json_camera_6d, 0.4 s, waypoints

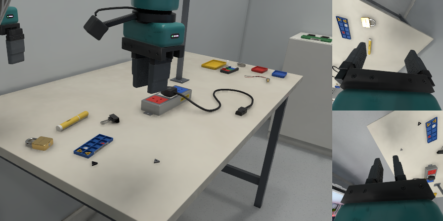R -28 -49 548, -8 92 38, -72 -32 62, 27. L -378 -127 713, -8 92 39, -94 -20 28, 94. Camera 403, 8 -92 -39
{"right": {"position": [-0.028, -0.049, 0.548], "rotation": [-0.695, 0.227, -0.683, -0.715, -0.318, 0.622], "gripper": 0.027}, "left": {"position": [-0.378, -0.127, 0.713], "rotation": [-0.337, 0.344, -0.876, -0.938, -0.199, 0.283], "gripper": 0.094}}

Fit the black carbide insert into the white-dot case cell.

{"right": {"position": [-0.084, -0.002, 0.613], "rotation": [-0.930, 0.076, -0.361, -0.361, -0.385, 0.850], "gripper": 0.027}, "left": {"position": [-0.378, -0.127, 0.713], "rotation": [-0.337, 0.344, -0.876, -0.938, -0.199, 0.283], "gripper": 0.094}}
